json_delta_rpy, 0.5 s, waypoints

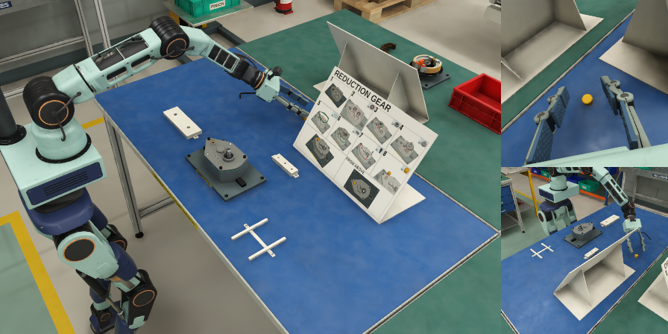R 832 -85 56, 65 -51 -56, -61 -79 0, 60. Base. Camera -128 -1152 1057, 42 61 -67, 82 -57 -1

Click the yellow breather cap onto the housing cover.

{"arm": {"position": {"x": 1.1, "y": 1.9, "z": -29.9}, "rotation": {"roll": -0.4, "pitch": 0.4, "yaw": 0.0}, "grip": 0.27}, "base": {"forward": -0.2, "left": -0.1, "turn_left": 0.0}}
